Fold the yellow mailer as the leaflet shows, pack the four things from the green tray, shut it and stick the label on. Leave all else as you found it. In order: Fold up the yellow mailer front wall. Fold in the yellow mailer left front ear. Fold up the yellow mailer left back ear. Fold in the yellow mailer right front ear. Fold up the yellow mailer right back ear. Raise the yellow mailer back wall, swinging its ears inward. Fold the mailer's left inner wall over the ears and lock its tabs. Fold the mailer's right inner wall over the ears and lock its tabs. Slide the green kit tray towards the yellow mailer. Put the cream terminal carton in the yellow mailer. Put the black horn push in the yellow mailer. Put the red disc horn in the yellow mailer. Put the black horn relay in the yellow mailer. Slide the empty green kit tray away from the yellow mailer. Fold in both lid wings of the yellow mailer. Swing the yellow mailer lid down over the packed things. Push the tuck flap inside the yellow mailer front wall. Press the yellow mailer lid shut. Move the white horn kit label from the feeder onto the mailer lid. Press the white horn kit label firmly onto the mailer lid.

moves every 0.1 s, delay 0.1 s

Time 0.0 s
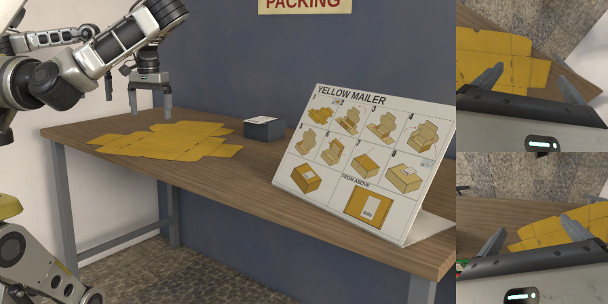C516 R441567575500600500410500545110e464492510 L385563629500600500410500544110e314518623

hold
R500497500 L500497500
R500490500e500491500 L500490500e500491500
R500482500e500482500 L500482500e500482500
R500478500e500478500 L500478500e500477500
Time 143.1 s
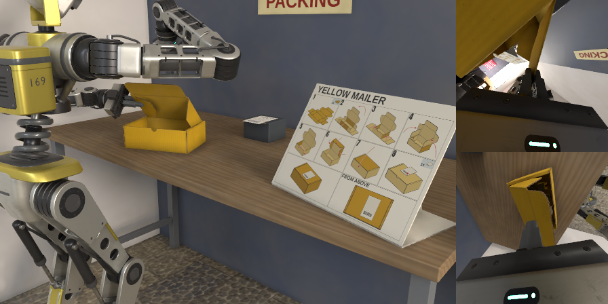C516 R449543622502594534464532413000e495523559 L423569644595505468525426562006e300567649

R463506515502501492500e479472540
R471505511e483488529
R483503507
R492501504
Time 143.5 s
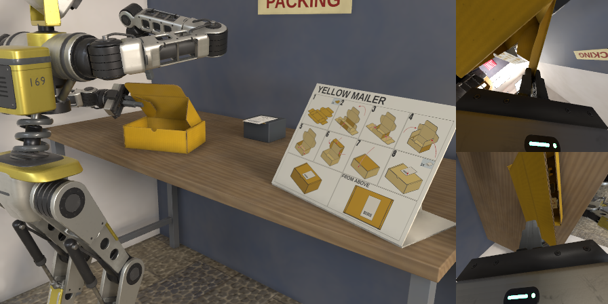C516 R432545629515592537467540414000e487511576 L423569644595505468525426562006e300567650

R497500501
hold
hold
hold
R498508494
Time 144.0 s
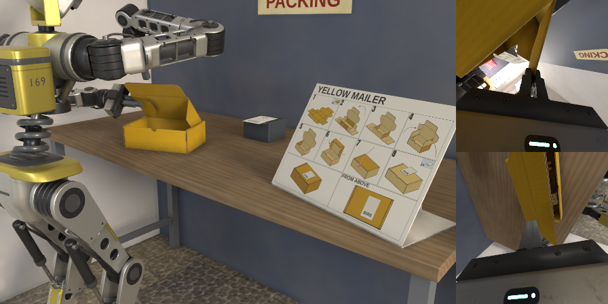C516 R430546630514592537467539414000e486511579 L423569644595505468525426562006e300567649

R495515487
R495516486
R495514487
R495517487
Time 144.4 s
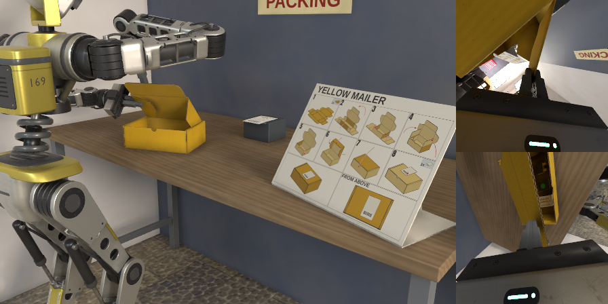C516 R429550625514592537467539414000e486513578 L423569644595505468525426562006e300567649

R495522487
R497528492
R499532497
R501530503 L501497502
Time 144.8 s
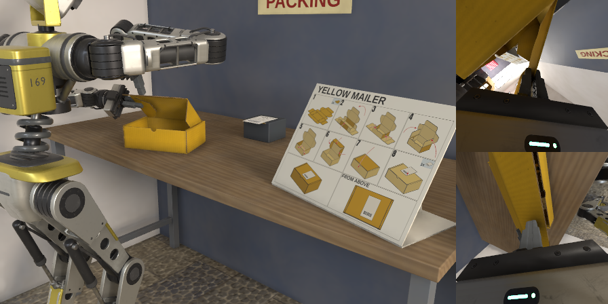C516 R427559621515592538467540415000e487518578 L423569644594506467526425561006e300567649

R503526508
R505521512
R507517516
R507511517
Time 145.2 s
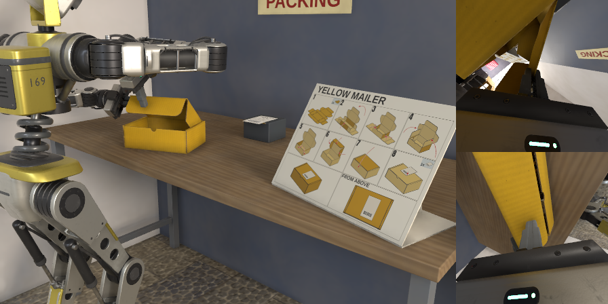C516 R428568624514591538467540415000e487524577 L423569644594506467526425561006e300567649

R507507515 L500498499500499499500
R504510508 L498503495506500497500e498503495
R501516500 L497509491512501495500e497508490
R499520496 L496513489516501493500e497513485
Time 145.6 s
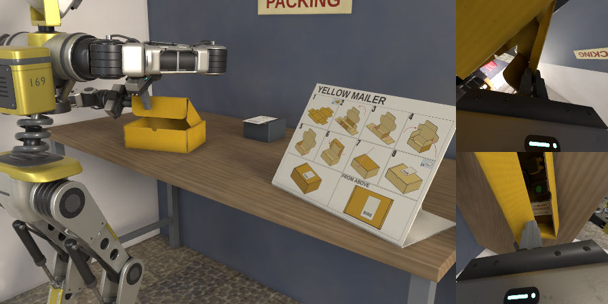C516 R430572629514592537467539414000e487526577 L423570645595505469524423560006e300567649

R499521495 L496515489517501492500
R499521496 L496516490517502493500
R499518496499501500500 L497516490516502493500
R497501490497501500500 L498511493510502495500
